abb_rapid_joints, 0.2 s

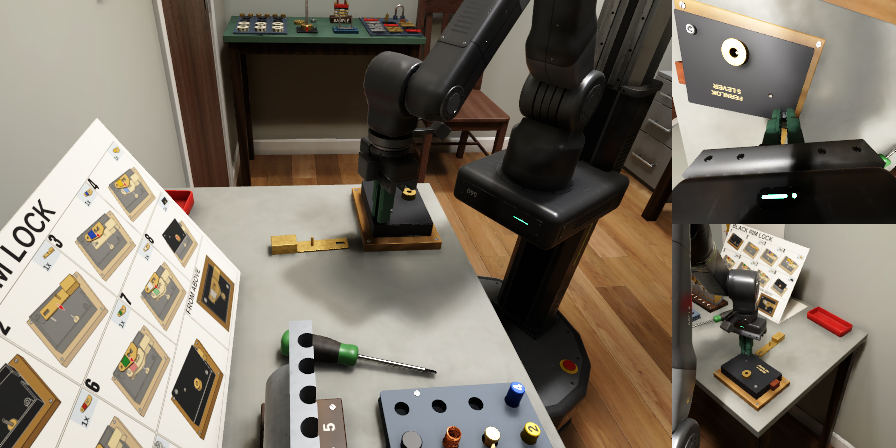R joints -5 35 100 0 44 18, 491 -26 60, 1 0 -100, 21 98 0, 8. Torso joints 416. Base. Camera 942 434 489, -50 -65 -58, -81 59 3
MoveAbsJ [-5.3,35.2,100.3,-0.4,44.0,17.8], vmax, fine, tool0;
g_MoveTo 7.7;
Set_torso [415.5];
Set_base [0.0,0.0,0.0];

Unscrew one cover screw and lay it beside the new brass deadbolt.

MoveAbsJ [-5.1,35.4,100.0,0.2,44.6,-12.3], vmax, fine, tool0;
g_MoveTo 4.9;
Set_base [-0.1,0.0,0.0];
